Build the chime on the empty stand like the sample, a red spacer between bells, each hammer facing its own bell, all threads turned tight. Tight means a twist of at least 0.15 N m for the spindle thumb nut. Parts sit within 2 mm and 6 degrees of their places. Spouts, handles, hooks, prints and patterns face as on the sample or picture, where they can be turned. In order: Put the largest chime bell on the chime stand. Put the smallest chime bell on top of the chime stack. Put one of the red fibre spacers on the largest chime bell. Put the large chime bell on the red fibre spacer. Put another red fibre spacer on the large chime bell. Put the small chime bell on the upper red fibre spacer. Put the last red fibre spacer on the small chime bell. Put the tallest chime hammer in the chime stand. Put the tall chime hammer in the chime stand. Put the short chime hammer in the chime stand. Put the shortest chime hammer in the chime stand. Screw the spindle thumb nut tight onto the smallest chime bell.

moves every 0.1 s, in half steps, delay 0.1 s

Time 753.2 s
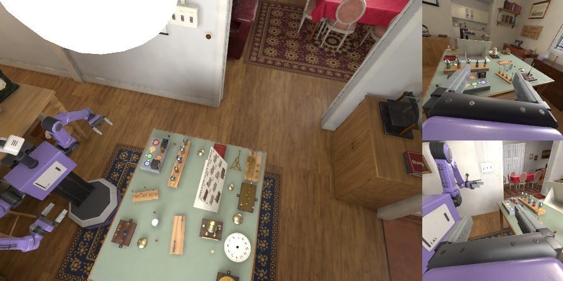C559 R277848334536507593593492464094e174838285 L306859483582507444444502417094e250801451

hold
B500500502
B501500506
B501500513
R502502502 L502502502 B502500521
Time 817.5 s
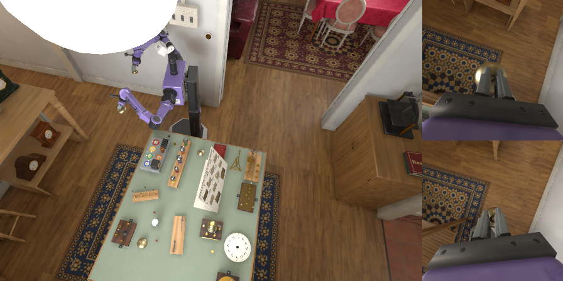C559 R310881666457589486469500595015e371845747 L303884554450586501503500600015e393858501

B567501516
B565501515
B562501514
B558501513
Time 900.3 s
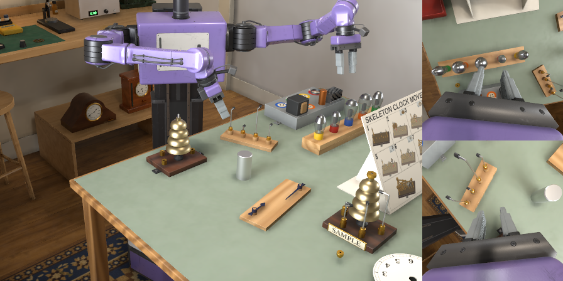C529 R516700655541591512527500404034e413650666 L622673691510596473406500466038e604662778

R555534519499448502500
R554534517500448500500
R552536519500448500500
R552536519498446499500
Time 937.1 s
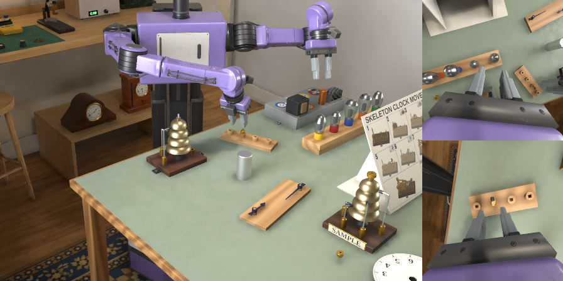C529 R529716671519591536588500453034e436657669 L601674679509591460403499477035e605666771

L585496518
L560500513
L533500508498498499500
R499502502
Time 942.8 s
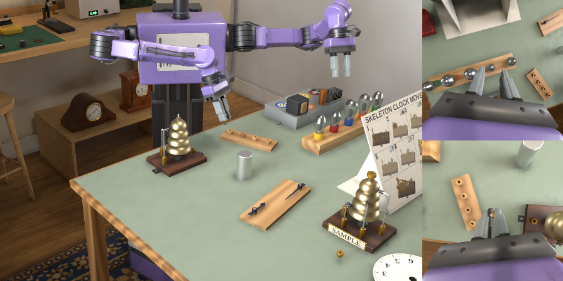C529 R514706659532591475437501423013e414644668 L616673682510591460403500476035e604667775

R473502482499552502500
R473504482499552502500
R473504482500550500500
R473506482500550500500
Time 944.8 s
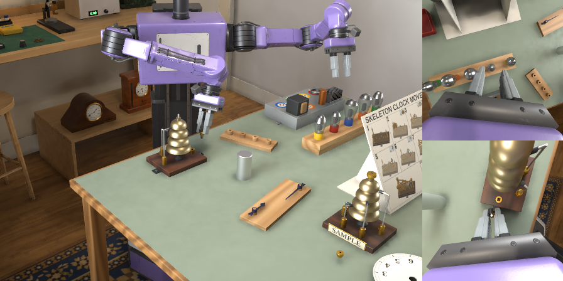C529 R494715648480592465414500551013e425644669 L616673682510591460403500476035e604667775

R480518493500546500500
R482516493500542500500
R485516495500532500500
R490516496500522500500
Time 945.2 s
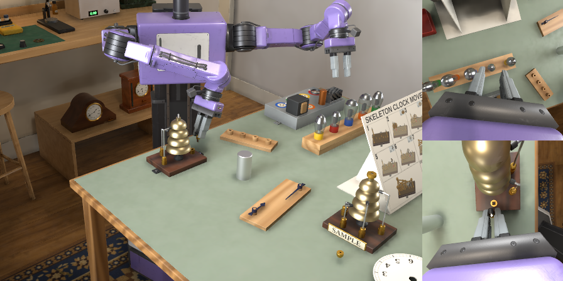C529 R491718646471591472429500571013e426646669 L616673682510591460403500476035e604667775

R496516499
R497516500500506500500
hold
R500506500
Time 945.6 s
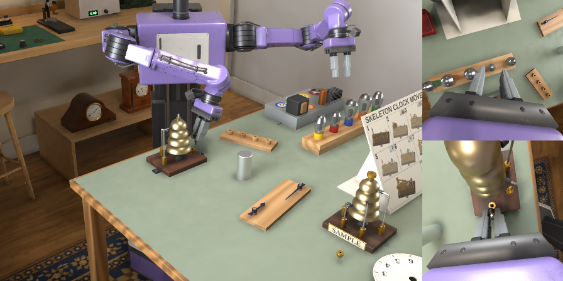C529 R491720646469591474435500576013e427648668 L616673682510591460403500476035e604667775

hold
hold
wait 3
R495500496
R491500492
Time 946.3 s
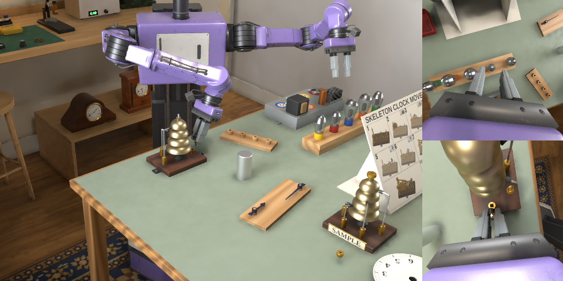C529 R491720646469591474435500576013e427648668 L616673682510591460403500476035e604667775

R483502486500502500500
R479502482
R480502483
R486504488500502500500
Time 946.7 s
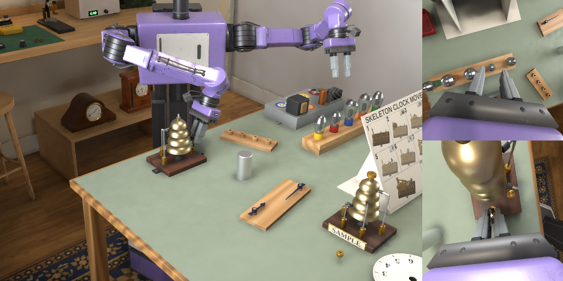C529 R488721644469591474436500577013e425648668 L616673682510591460403500476035e604667775

R494506495
R498510499
R500514500
R499518502
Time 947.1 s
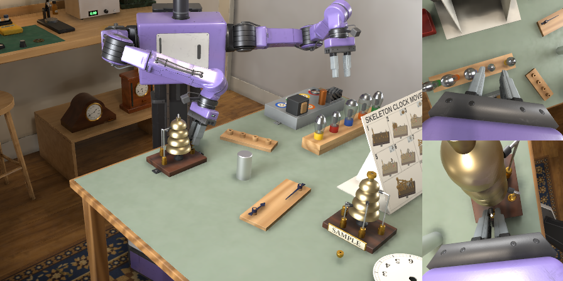C529 R487722643469591474436500577013e424649668 L616673682510591460403500476035e604667775

R499520502
R499522502
R500526500
R500528500
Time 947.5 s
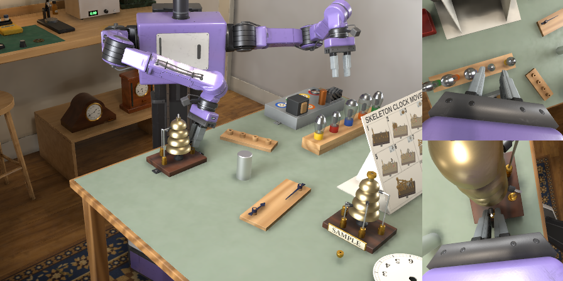C529 R487724643468591474436500577013e425650667 L616673682510591460403500476035e604667775

R500526500
hold
R500518500
hold
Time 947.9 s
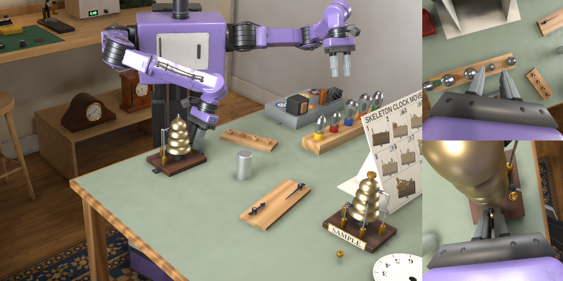C529 R487725643468591474436500577013e425651667 L615673682510591460403500476035e604667775

hold
R500514500 L503502500502496501500
R500510500 L507502504502492501500
R500506500 L512502513503482500500
R500502500501500498521 L517504523501472498500
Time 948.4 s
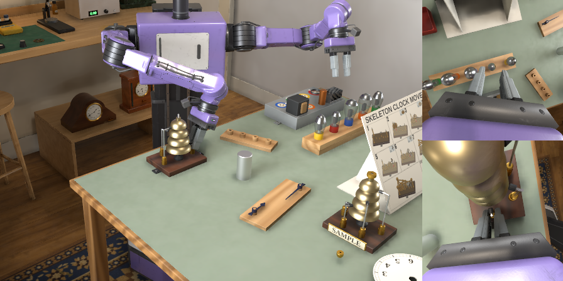C529 R487725643468591474436500577013e425651667 L616673683511591461404500472035e604667776

L524506534501462498500
R500500500 L527510539500456500500
R506494508 L530512545502452501500
R515488516 L529514546502450501500
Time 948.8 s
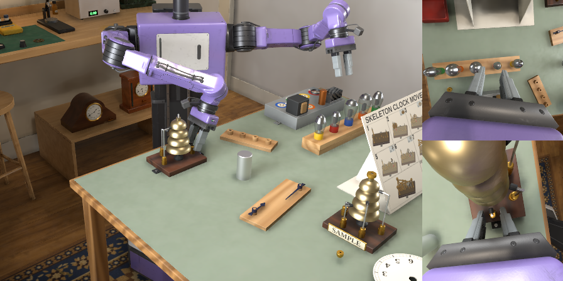C529 R487726643468591474436500577034e425651667 L620675689519591465412500452035e603669779

R519474524500498500500 L529518546502450501500
R516460530 L529520546502450501500
R498438533500496500500 L527522545502450501500
R474420533501494498500 L526524546502450501500
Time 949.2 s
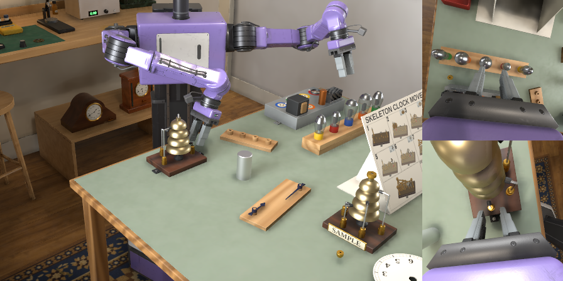C529 R490720647469591474436500576034e426648668 L625677696527592472429500430035e601670783

R444404525500494500500 L524524545502450501500
R419394517500492500500 L524524545502450501500
R400394506502492501500 L523526544500450500500
R389398496502492501500 L523528544502450501500
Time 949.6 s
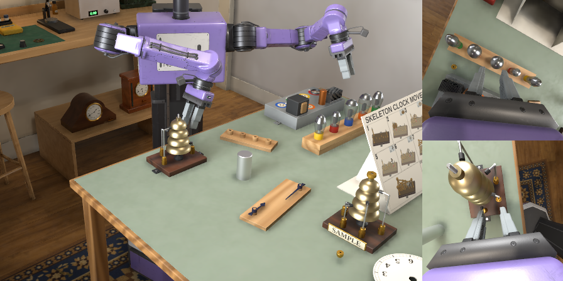C529 R479704650470591472432501574034e413637670 L629681703533592481451499413035e600671786

R380406489502492501500 L523528544502450501500
R375414482502492501500 L523530544502450501500
R369422474500492500500 L523530541502448501500
R366428468502492501500 L521530542500448500500
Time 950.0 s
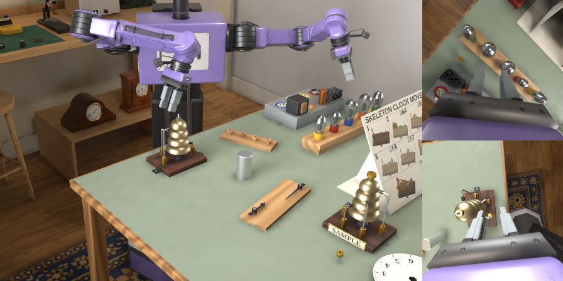C529 R460690648472592471429501570034e393629676 L633686710536593491477499403035e598672789

R364436464502492501500 L521530542500450500500
R363442460500490503500 L521532542500450500500
R361448456499490502500 L520532541502450501500
R361454453499490502500 L520532541502450501500
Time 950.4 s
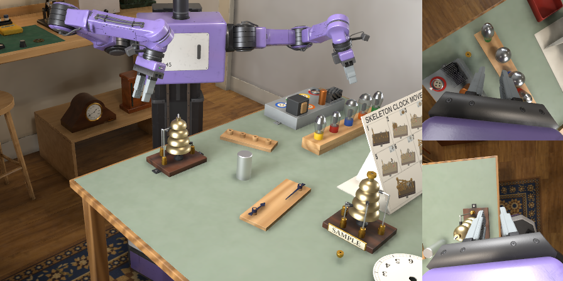C529 R442681643473592470426500567034e379628684 L636690716537593500501499400035e597672791

R359462449500492500500 L520532541502450501500
R359468446502492501500 L520534541500450500500
R366476447502492501500 L518534540499450502500
R380484452 L518534540499450502500e495498509
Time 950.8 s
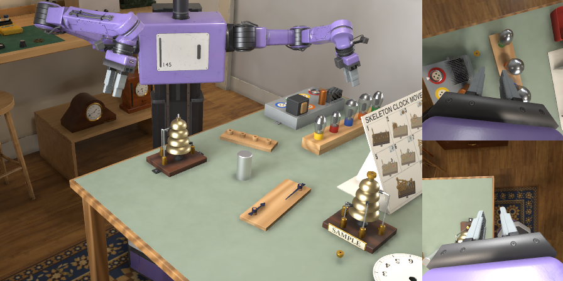C529 R418674634475592469422501563034e361631697 L639696723535593511532500405035e596673792

R407492461499494502500 L518534540499450502500
R434498472 L518534540502450501500
R462500483 L518534537502450501500
L520534538500450500500
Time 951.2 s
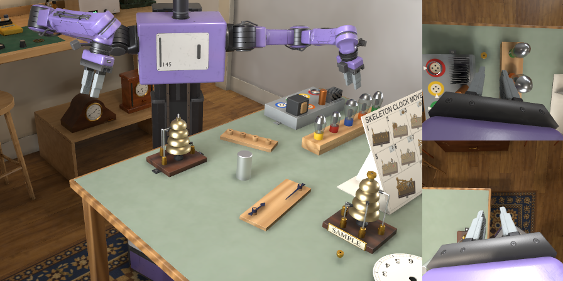C529 R405673629476592468421501561034e356635701 L642701729530593520557500418035e596672793

L518534537499450502500
L517534539499450502500
L516534540499448502500
L515532537499450502500
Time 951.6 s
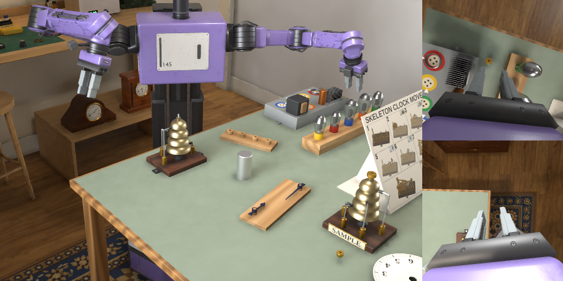C529 R404673628476591468421500561034e356635702 L645707735522594527577500436035e596674793

L515530534500454500500
L513528530500460500500
L510528522500470500500
L507528514500480500500
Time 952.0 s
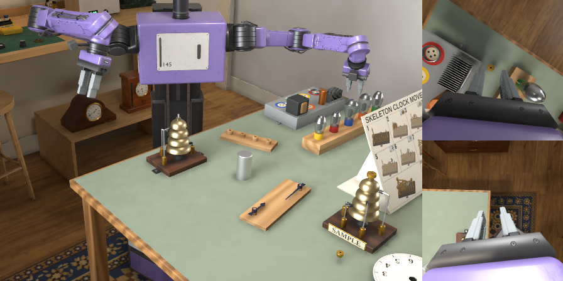C529 R404673628476591468421500561034e356635702 L647711740515594531590500456035e595675793

L503526508500488500500
L502524504
hold
hold
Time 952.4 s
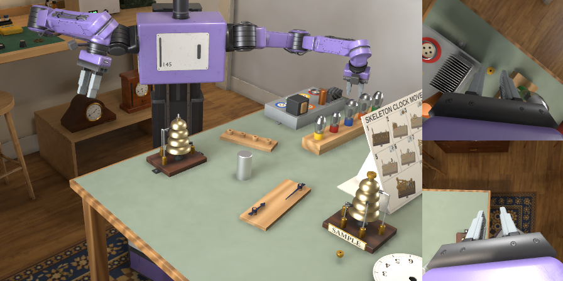C529 R404673628476591468421500561034e356635702 L648715741513594532592500461035e595677793

hold
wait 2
L499502502497498500500
L499502502494492500500
L499506502490484502500
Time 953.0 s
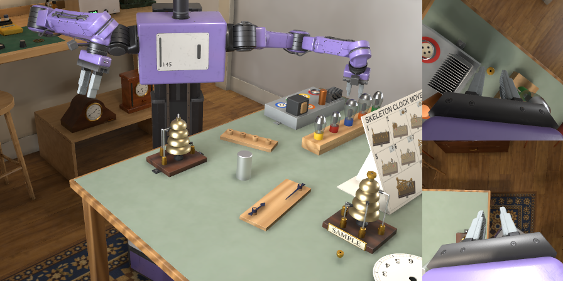C529 R404673628476591468421500561034e356635702 L648715741513594531592500461035e595678793

L499510502486476501500
L499514502482468503500
L497518500477462502500
L497520500475458502500
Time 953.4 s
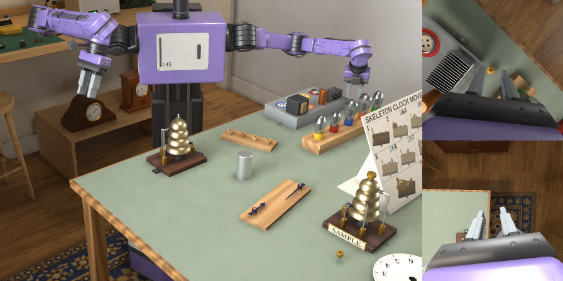C529 R404673628476591468421500561034e356635702 L648717741509596525597498474035e593682793

L496520499475458502500
L497520497473456503500
L498520496473458503500
L498518496476460503500
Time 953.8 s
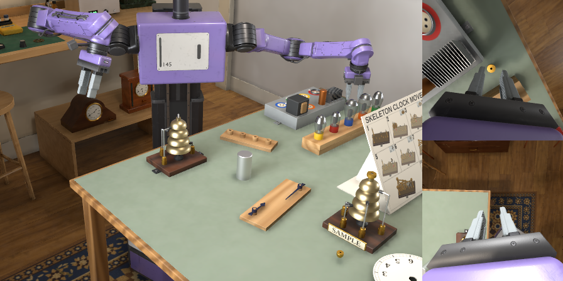C529 R404673628476591468421500561034e356635702 L647720741503599513600497498035e590689793

L500518494479466503500
L500520497485474502500
L500522497489482501500
L498524499
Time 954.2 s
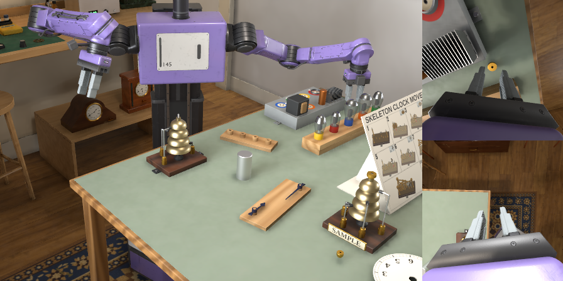C529 R404673628476591468421500561034e356635702 L647723741500600502599500516035e588696792

L498522499497494500500
L500516500
hold
L500504500
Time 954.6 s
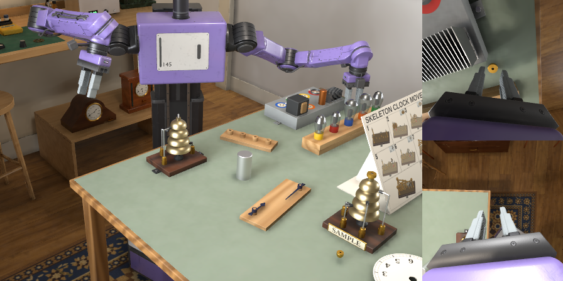C529 R404673628476591468421500561034e356635702 L647726740500600500598500520035e587698792

hold
hold
hold
L500512500
L500526500
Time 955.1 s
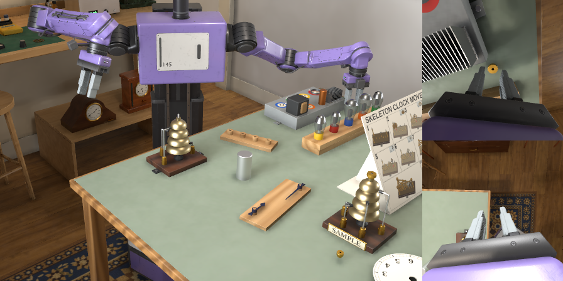C529 R404673628476591468421500561034e356635702 L647726740500600500598500520035e586698792

L500540500
L500546500
L500540500
L500528500
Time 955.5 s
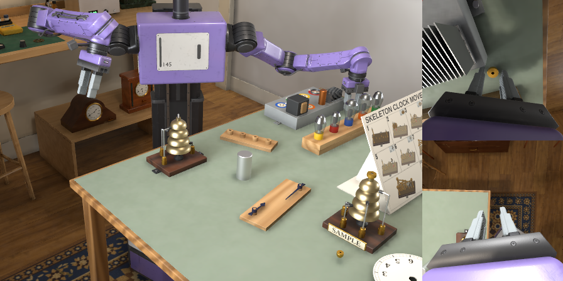C529 R404673628476591468421500561034e356635702 L647733740500600500598500520035e585702791

L500516500
hold
hold
L500500500500500500466
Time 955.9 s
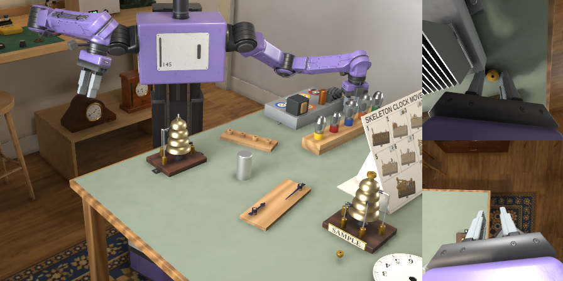C529 R404673628476591468421500561034e356635702 L647735740500600500598500520035e584703790

hold
hold
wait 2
L500494500
L498486499
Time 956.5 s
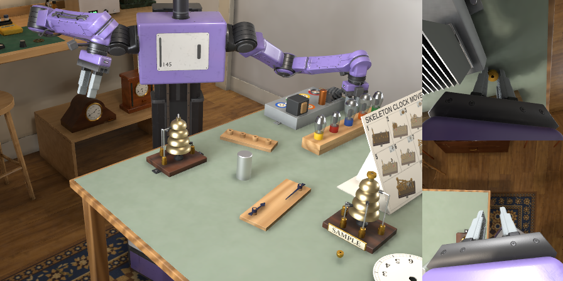C529 R404673628476591468421500561034e356635702 L647734740500600500598500520023e584703790

L500472494500502500500
L496460489
L487446475500506500500
L472436459500508500500
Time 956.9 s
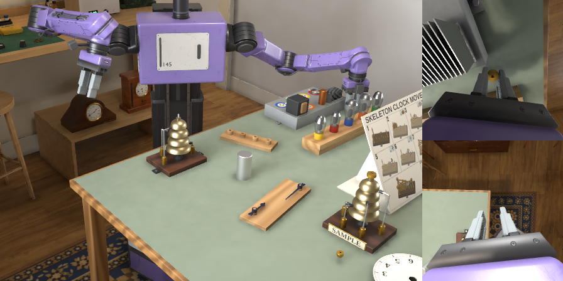C529 R404673628476591468421500561034e356635702 L647729739500600500598500519023e586700791

L449426443500512500500e526454507
L430422431500514500500e527446508
L411424425500516500500e526440510
L400430423500518500500e526442504
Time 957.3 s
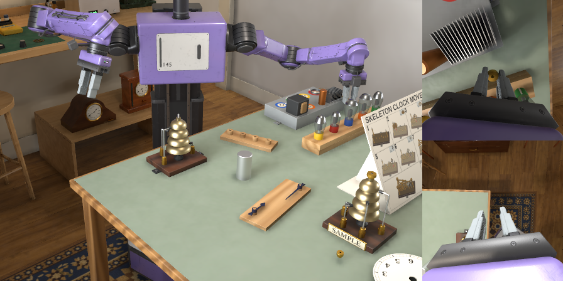C529 R404673628476591468421500561034e356635702 L637717729501600500599499512023e590692792

L391436424499518502500e527444497
L388442424499518502500e528448490
L386446424500516503500e531454477
L383450425500516503500e533456465
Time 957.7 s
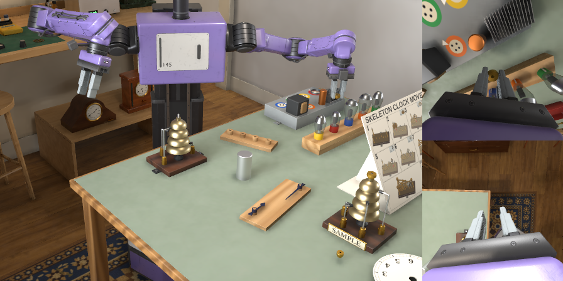C529 R404673628476591468421500561034e356635702 L620707717501600500600499502023e595683791

L381452426500516503500e535460454
L380454428499518502500e534466445
L380456428499518502500e536466434
L379458426499516502500
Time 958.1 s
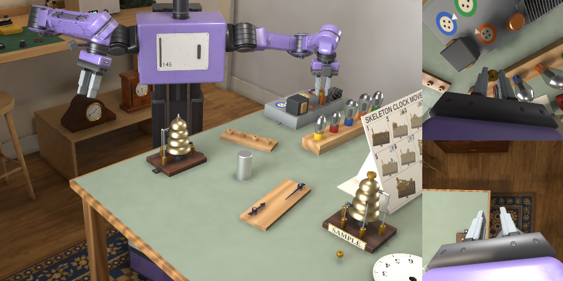C529 R404673628476591468421500561034e356635702 L602700705500600500600500493023e600677783

L377462428500516500500
L377462428500516500500
L377464428499516502500
L377466428499516502500
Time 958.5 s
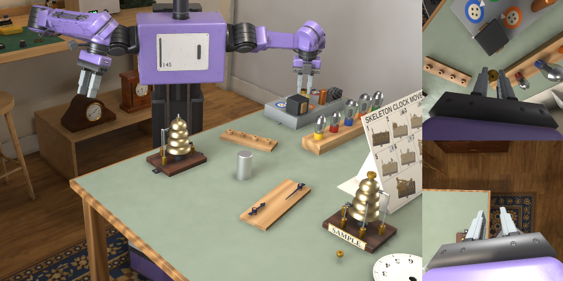C529 R404673628476591468421500561034e356635702 L582694694501600501599499484023e606669768

L376468429499516502500
L374470428499516502500
L373470427499516502500
L373472427497516503500
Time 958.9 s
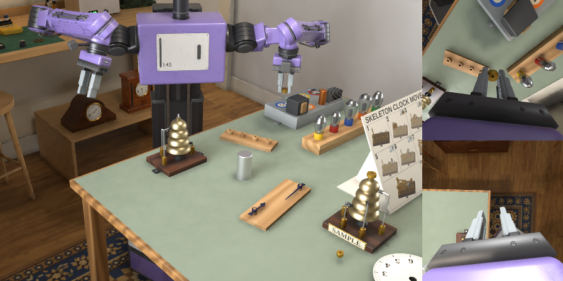C529 R404673628475591468421500561034e356635702 L563689683501600501597499475023e606652752

L371476425497516503500
L371478425497518503500
L371480425497518503500
L370480427497518503500
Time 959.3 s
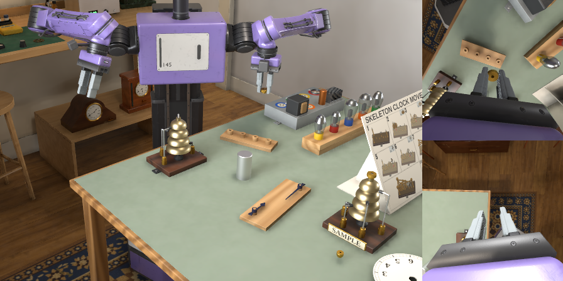C529 R404673628475591468421500561034e356635702 L543685672501600501594499466023e598638733

L369482426497516503500e422460382
L369484426499516502500e417472385
L370488424499516502500
L371490425499516502500
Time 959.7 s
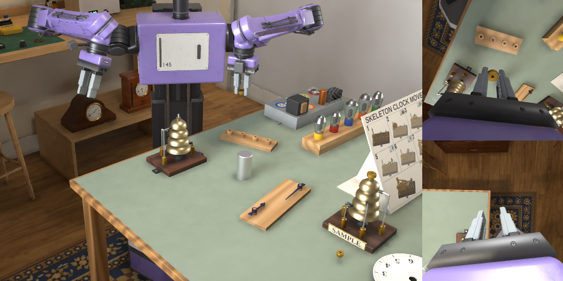C529 R404673628475591468421500561034e356635702 L523682660501600501591499458023e585632715

L371494425497516503500
R499500502 L370496424497518503500
L370500424497518503500
L371502423499518502500
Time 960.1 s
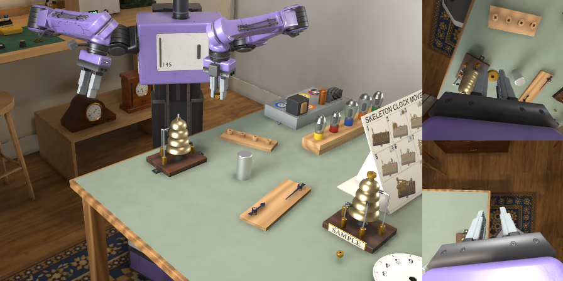C529 R404673629475591468421500561034e356635702 L503682648501600501586500450023e568630701

L373506424499516502500
L376510424497516500500
L386514430496514502500
L401516438496514502500
